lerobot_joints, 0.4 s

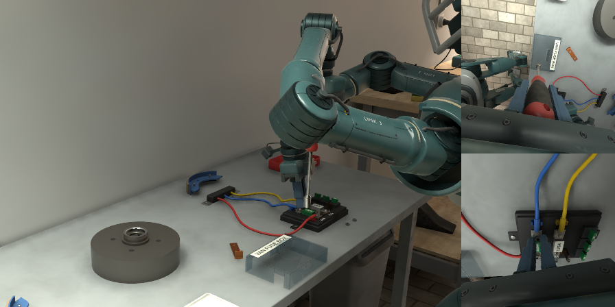R joints 101 1 -118 77 -62 73 55, 428 29 50, -20 -4 -98, 21 -98 0, 9. L joints 129 64 -90 126 -54 108 151, 291 244 311, 0 0 -100, 99 -12 0, 34. Torso joints 347. Base. Camera -286 1294 652, 57 -76 -31, -80 -60 2
{"right_j1.pos": 100.6, "right_j2.pos": 0.8, "right_j3.pos": -118.0, "right_j4.pos": 77.3, "right_j5.pos": -61.7, "right_j6.pos": 72.7, "right_j7.pos": 54.5, "right_grip.pos": 8, "left_j1.pos": 128.8, "left_j2.pos": 64.0, "left_j3.pos": -89.6, "left_j4.pos": 126.2, "left_j5.pos": -54.3, "left_j6.pos": 107.5, "left_j7.pos": 150.7, "left_grip.pos": 31, "t1.pos": 346.9, "forward.pos": 0.0, "left.pos": 0.0, "turn_left.pos": 0.0}

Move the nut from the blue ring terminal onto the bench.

{"right_j1.pos": 101.1, "right_j2.pos": 0.9, "right_j3.pos": -117.7, "right_j4.pos": 77.7, "right_j5.pos": -61.6, "right_j6.pos": 73.0, "right_j7.pos": 54.5, "right_grip.pos": 0, "left_j1.pos": 128.8, "left_j2.pos": 64.0, "left_j3.pos": -89.5, "left_j4.pos": 126.2, "left_j5.pos": -54.3, "left_j6.pos": 107.6, "left_j7.pos": 150.7, "left_grip.pos": 0, "t1.pos": 346.9, "forward.pos": 0.0, "left.pos": 0.2, "turn_left.pos": 0.0}
